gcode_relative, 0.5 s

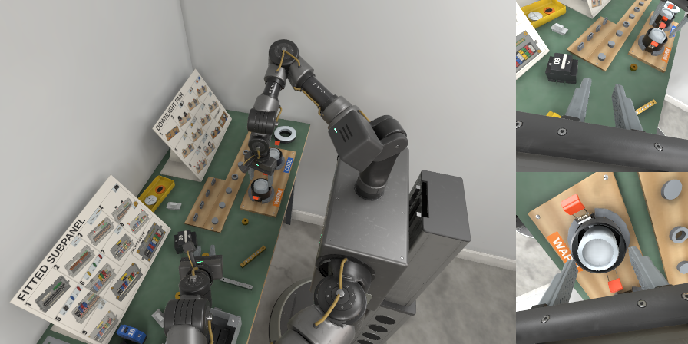R 395 -228 77, 0 0 -100, 98 -21 0, 70. L 450 146 160, 30 -78 -54, -93 -36 0, 30. Base. Camera 148 536 1024, 21 -63 -75, -95 -30 -2

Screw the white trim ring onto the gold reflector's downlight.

T1 G91 G1 X-2.9 Y-112.0 Z12.2 A0.2 B-0.2 C-14.1 S69.8
